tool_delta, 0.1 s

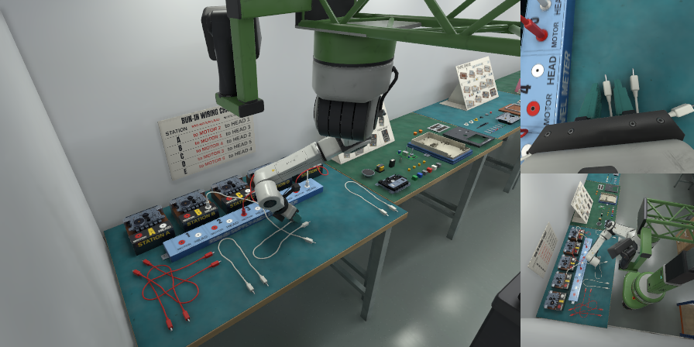R 91 792 923, 45 80 40, 67 0 -74, 26. Base. Camera 812, -3 53 85, 100 5 0

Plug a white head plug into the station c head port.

R500500500500500500475 B500500500
